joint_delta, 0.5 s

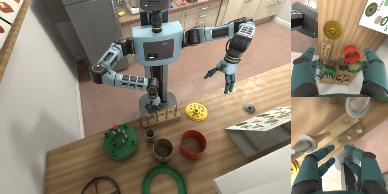R joints 94 34 -105 114 -95 78 14, 406 -82 814, 5 -2 -100, -40 -92 0, 22, tips 18 -19 131, 19 19 131, -19 19 131, -19 -19 131. L joints 132 63 -110 103 -63 92 67, 453 261 1050, 9 -18 -98, 89 45 0, 112, tips 19 66 131, 19 -66 131, -19 -66 131, -19 66 131. Torso joints 607. Base. Camera 967 -118 1650, -63 -1 -78, 10 99 -9

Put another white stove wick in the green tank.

R476489465484470462500490t500505500i500495500m500496500r500505500 B500500500
